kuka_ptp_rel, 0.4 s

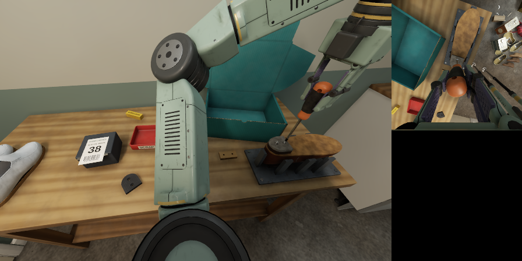R joints -6 119 59 91 58 115 -30, 510 -317 309, 2 -2 -100, -94 -34 -1, 32. Torso joints 619. Base. Head -4 46. Camera 236 -6 499, 69 -5 -72, -7 -100 0

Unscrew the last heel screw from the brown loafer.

PTP_REL {A1 0.57, A2 -0.08, A3 0.21, A4 -0.26, A5 0.15, A6 0.22, A7 49.21}
GRIP(23.5)
